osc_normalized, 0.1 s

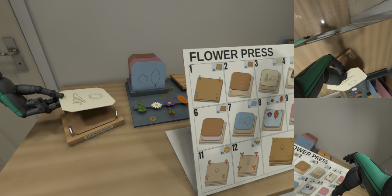R 450 -341 337, 43 0 -90, 90 0 43, 96, tips 15 -12 123, 21 106 124, 4 106 125, -13 107 122, -28 104 102. L 593 264 106, 55 -79 -27, 14 -22 96, 0, tips 15 -41 124, 23 -52 126, 6 -52 125, -10 -43 56, -22 -42 51. Base. Head -1 13. Camera 238 -1 319, 85 -1 -52, -1 -100 0

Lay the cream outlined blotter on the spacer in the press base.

[0.000, 0.000, 0.000, 0.000, 0.000, 0.000, -1.00, 0.000, 0.000, 0.000, 0.000, 0.000, 0.000, 0.000, 0.000, 0.000, 0.000, 0.000, 0.000, 0.000, 0.000, 0.000, -0.003, 0.000, -0.003, 0.000, 0.000, 0.000, 1.00, 0.000, 0.000, 0.000, 0.000, 0.000, 0.000, 0.000, 0.000, 0.000, 0.000, 0.000, 0.000, 0.000, 0.000, 0.000, 0.000, 0.000, 0.000, 0.000, 0.000]
